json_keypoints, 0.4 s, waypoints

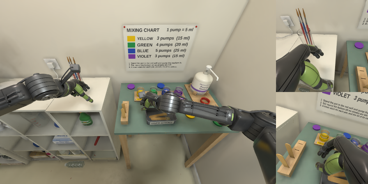R 496 -26 104, 9 42 -90, 99 -7 7, 18, tips 15 30 125, 23 63 125, 7 63 126, -10 40 66, -22 39 59. L 499 246 194, 23 -40 -89, -86 -51 0, 80, tips 15 1 124, 24 -94 125, 6 -94 125, -10 -40 66, -21 -39 60. Base. Head 0 43. Camera 106 1 576, 73 0 -68, 0 -100 0
{"right": {"points": [485.4, -76.4, 212.9, 477.6, -24.7, 103.2, 515.4, -27.5, 105.8], "thumb": [14.9, 30.3, 124.6], "index": [23.3, 63.2, 125.4], "middle": [6.8, 63.3, 125.5], "ring": [-10.1, 40.1, 65.8], "little": [-21.7, 39.3, 59.2]}, "left": {"points": [471.4, 294.7, 300.4, 456.6, 221.2, 194.2, 542.4, 271.8, 194.0], "thumb": [15.0, 0.5, 124.4], "index": [24.2, -93.9, 125.1], "middle": [6.4, -94.2, 125.5], "ring": [-10.0, -40.2, 66.0], "little": [-21.3, -38.9, 59.6]}, "base": [0.0, 0.0, 0.000], "head": [0.001, 0.750]}

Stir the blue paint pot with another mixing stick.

{"right": {"points": [492.9, -76.4, 208.8, 480.1, 4.7, 119.2, 518.5, 2.9, 120.3], "thumb": [15.0, 30.3, 124.6], "middle": [6.7, 63.8, 125.2], "ring": [-10.1, 40.2, 65.7], "little": [-21.5, 39.3, 59.2]}, "left": {"points": [471.3, 294.7, 300.2, 456.5, 221.1, 194.1, 542.4, 271.7, 193.9], "thumb": [15.1, 1.0, 124.3], "index": [24.2, -94.0, 125.1], "middle": [6.4, -94.3, 125.5], "ring": [-10.0, -40.3, 65.8], "little": [-20.9, -38.9, 59.1]}, "base": [0.0, 0.1, 0.000]}
